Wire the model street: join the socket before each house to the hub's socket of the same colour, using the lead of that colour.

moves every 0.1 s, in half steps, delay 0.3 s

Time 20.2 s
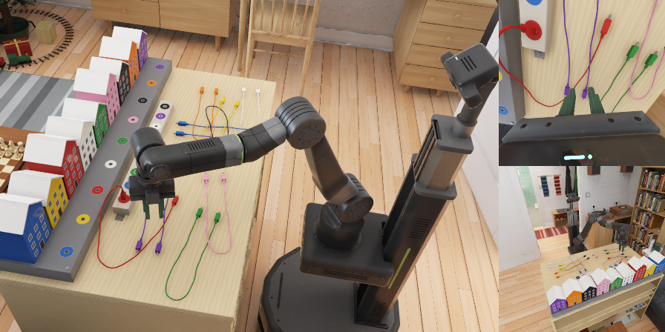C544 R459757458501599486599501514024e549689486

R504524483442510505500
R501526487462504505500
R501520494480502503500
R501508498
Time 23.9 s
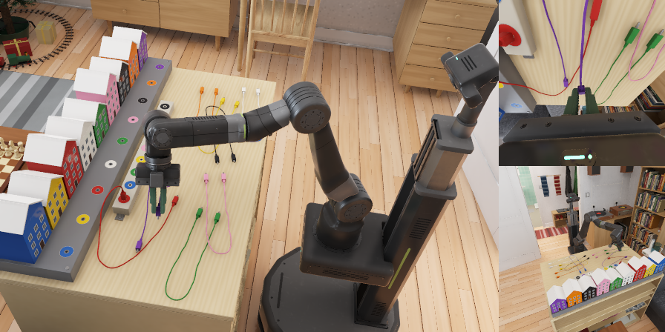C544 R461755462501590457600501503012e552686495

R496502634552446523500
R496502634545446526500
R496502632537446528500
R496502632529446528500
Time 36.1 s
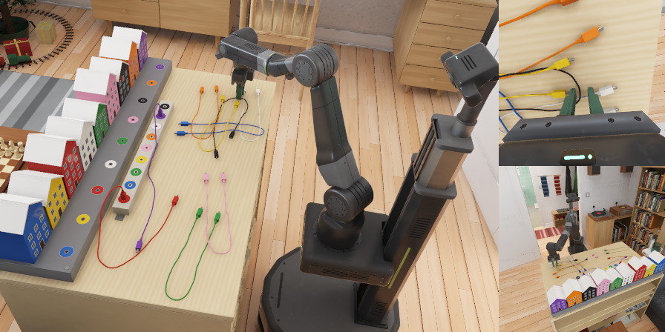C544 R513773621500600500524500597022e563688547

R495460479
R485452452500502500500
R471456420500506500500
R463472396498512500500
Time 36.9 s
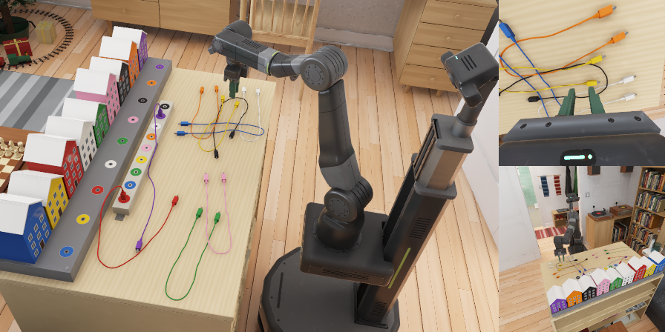C544 R506759601500600499530501595025e567683535

R455500379490536500500
R455498379489538498500
R455498379487538497500
R455498377485538497500
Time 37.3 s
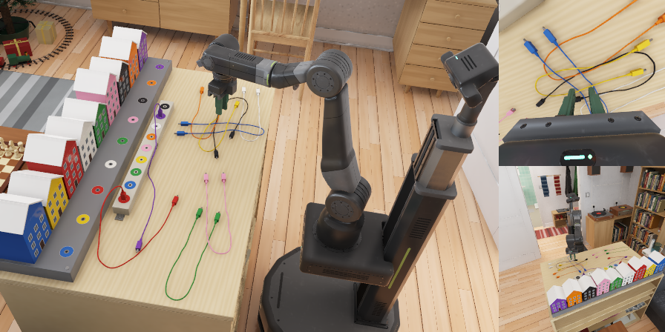C544 R496759575499600495550504586025e569680525

R454498379483540498500
R454498379481540496500
R454498379478538495500
R454498381478538495500
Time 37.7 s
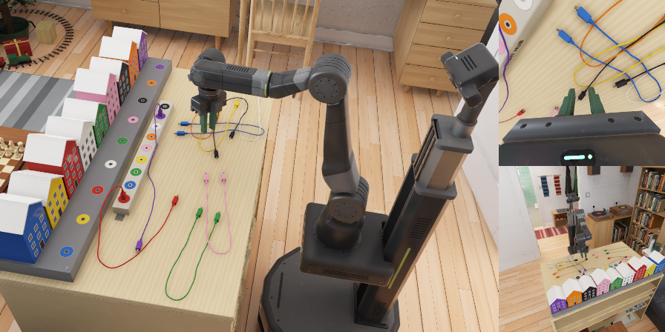C544 R487759549499599486572510568025e568679518

R454498381476538493500
R454498379473536492500
R452498380473536490500
R452498382471536488500
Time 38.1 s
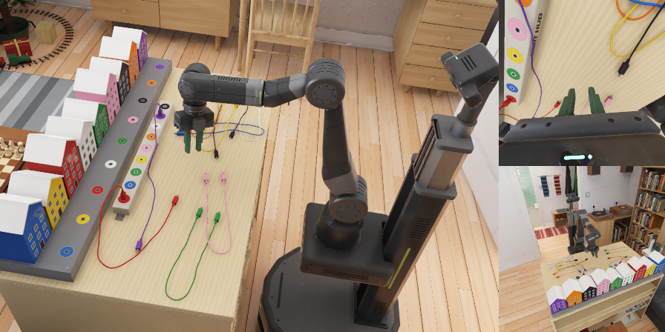C544 R477759524498596473589514543025e565680513

R454496381468534487500
R454496381466532487500
R452496382466528487500
R452498384465522490500
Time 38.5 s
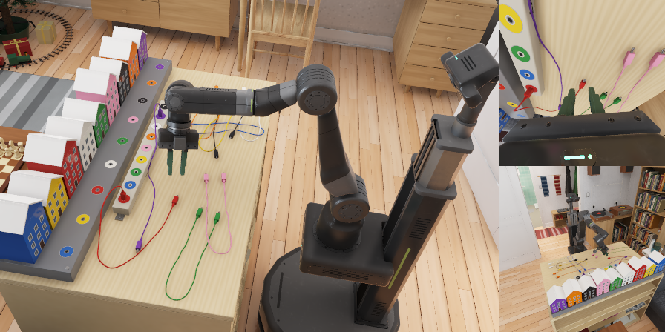C544 R467759498496589455598512515025e559682509

R454500383463516492500
R455502385466512494500
R460510398472508496500
R469522421482504500500
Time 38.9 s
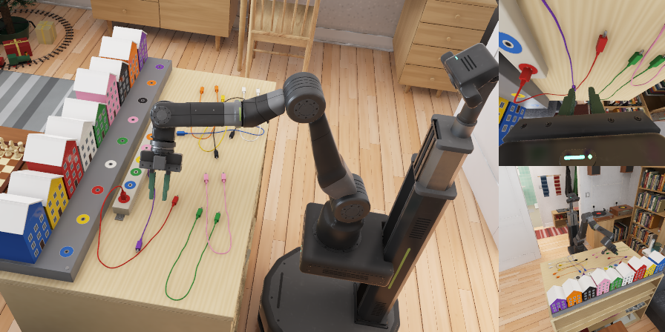C544 R457758473494577436600504495025e551686505

R482526449490502502500
R492522475
R499512494
R500504500
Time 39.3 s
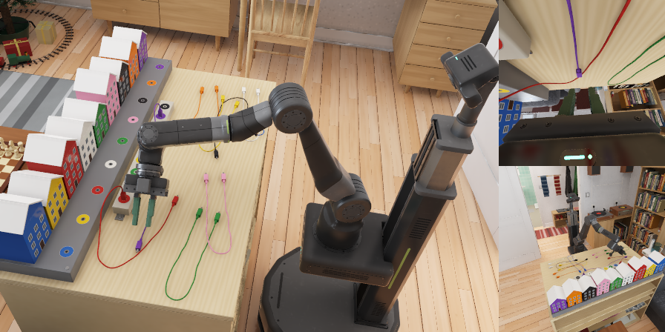C544 R449762453493565424600499490025e543691500

hold
R500498502
hold
hold
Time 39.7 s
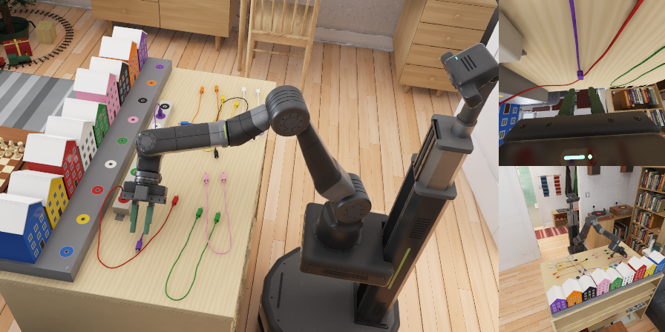C544 R449764451492564424599500490025e541692499

hold
hold
hold
R503498503
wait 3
R502502500500500500491
R502504500
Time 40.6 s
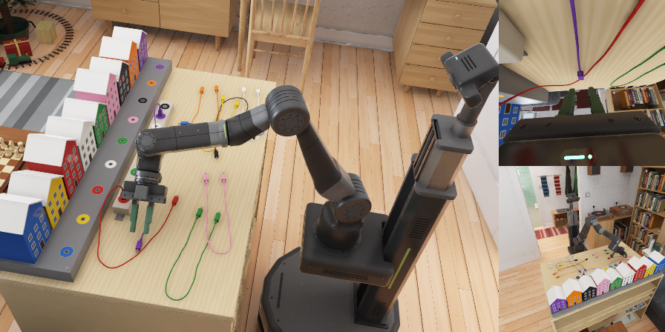C544 R449764451492564424599500490025e541692499

R501510498
R501514494
R499524488
R501532485
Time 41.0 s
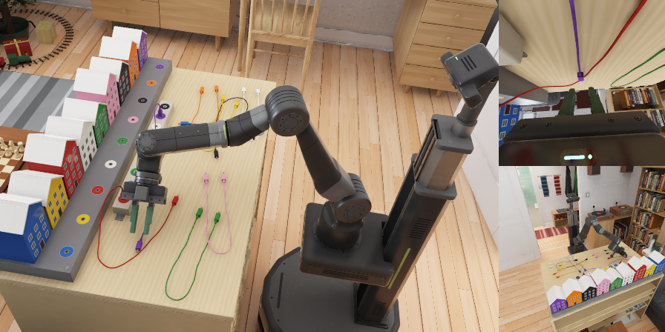C544 R449765451492564424599500490025e541692499

R501530487
R502520491
R501508496
hold
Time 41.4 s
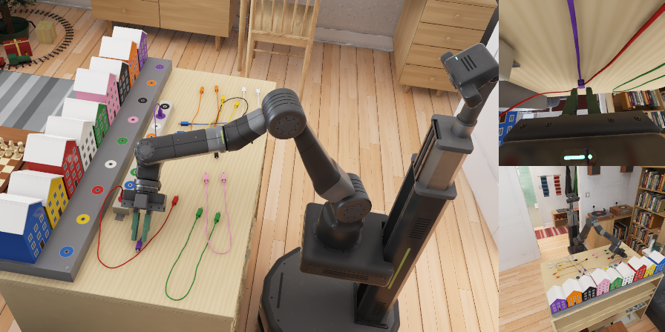C544 R448770449492564424599500490016e539694497

hold
R502498501500500500484
hold
hold
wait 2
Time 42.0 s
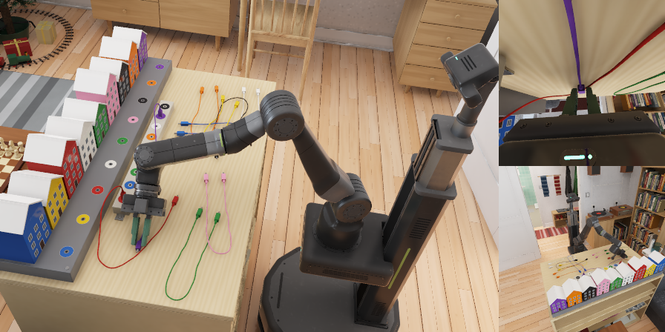C544 R448773447492564424599500490016e538695497

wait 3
R502484501
R502466501
R502436501506500501500
R501414506514498499500
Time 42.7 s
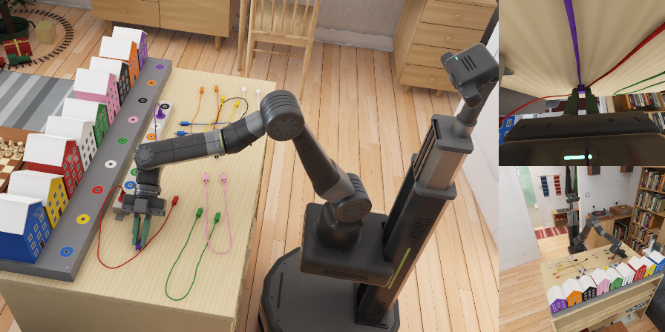C544 R448773447493564424599500490012e538695497

R502400524530494497500
R501402549545492498500
R501426582553490498500
R499458609555486498500
